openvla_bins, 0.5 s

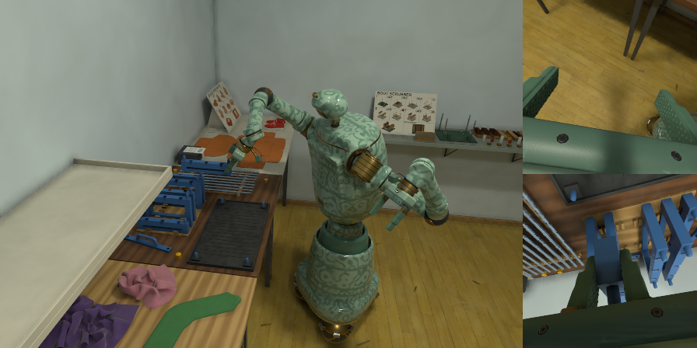R -146 -24 1742, -54 71 45, -15 45 -88, 24. L 410 155 1354, -60 79 15, -19 -32 93, 110. Base. Camera 1004, 2 -89 -46

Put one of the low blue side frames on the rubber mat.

205 143 158 128 128 128 1 128 128 128 128 128 128 255 128 128 128
